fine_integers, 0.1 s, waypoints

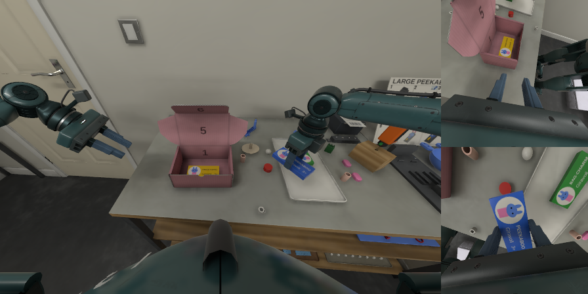R 439 -246 117, 0 0 -100, 57 -82 0, 57. L 423 285 188, 0 -70 -71, -100 0 0, 34. Base. Head 0 43. Camera 112 0 485, 73 0 -68, 0 -100 0
43928,-24627,11723,-29939,-9366,-26,5681,42327,28487,18818,17601,-17669,7224,3384,0,0,0,-7,7514

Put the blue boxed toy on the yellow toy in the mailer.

44030,-23427,11623,-29059,-11812,-20,5481,42320,28460,18804,17702,-17618,7198,3384,-1,0,-2,15,7510
